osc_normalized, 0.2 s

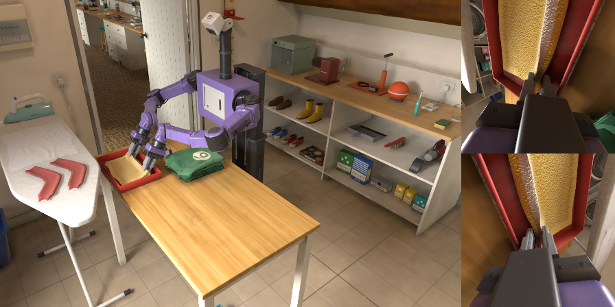R 549 -157 835, 58 0 -82, 82 0 58, 19. L 549 18 835, 58 1 -82, -82 0 -58, 19. Base. Camera 1084 1422 1763, -52 -69 -50, -80 60 0

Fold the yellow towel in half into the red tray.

[-0.016, -0.001, 0.024, 0.000, 0.000, 0.000, 0.59, -0.018, 0.000, 0.024, 0.000, 0.000, 0.000, 0.60, 0.000, 0.000, 0.000]
